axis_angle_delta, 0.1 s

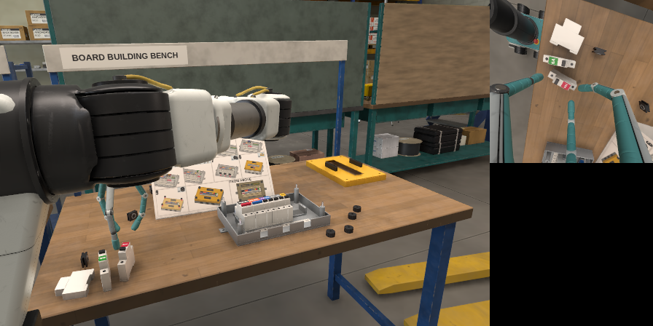R 410 -170 105, 0 -1 -100, 97 -26 0, 65, tips 0 -72 199, 20 11 200, -20 11 200. Base. Camera -373 -204 497, 89 -33 -30, -35 -93 -3

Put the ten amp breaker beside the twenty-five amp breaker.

position: -0.1 -0.1 -1.3; thumb: 0.0 0.0 0.0; index: 0.0 0.0 0.0; middle: 0.0 0.0 0.0
base: 0.0 0.0 0.0
